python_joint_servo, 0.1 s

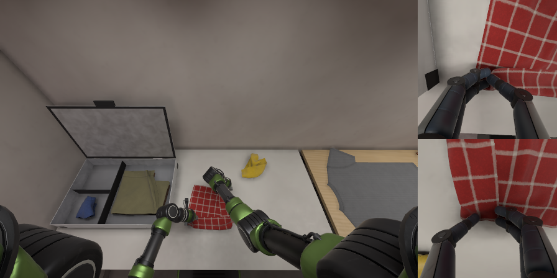R joints -28 14 56 -34 -91 -56, 462 -85 21, 0 0 -100, 0 100 0, 27, tips 0 -22 146, 12 21 147, -12 21 147. L joints -12 -25 100 42 -66 85, 297 109 50, 10 0 -99, 0 -100 0, 0, tips 0 7 145, 12 -3 147, -12 -3 146. Torso joints 813. Base. Head 0 52. Camera 108 1 1012, 62 0 -79, 0 -100 0
right.servo_j([-0.495, 0.241, 0.971, -0.601, -1.589, -0.971])
right.gripper.move(0.027)
right.move_thumb(0.000, -0.022, 0.146)
right.move_index(0.012, 0.021, 0.147)
right.move_middle(-0.012, 0.021, 0.147)
left.servo_j([-0.206, -0.434, 1.737, 0.739, -1.156, 1.481])
left.gripper.move(0.000)
left.move_thumb(0.000, 0.007, 0.145)
left.move_index(0.012, -0.003, 0.147)
left.move_middle(-0.012, -0.003, 0.146)
torso.move(0.813)
base.move(0.000, 0.000, 0.000)
head.move(0.002, 0.906)

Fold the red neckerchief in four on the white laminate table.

right.servo_j([-0.494, 0.243, 0.964, -0.602, -1.584, -0.970])
right.move_thumb(0.000, -0.023, 0.146)
right.move_index(0.012, 0.022, 0.147)
right.move_middle(-0.012, 0.022, 0.147)
left.move_thumb(0.000, -0.006, 0.139)
left.move_index(0.012, 0.008, 0.141)
left.move_middle(-0.012, 0.007, 0.141)
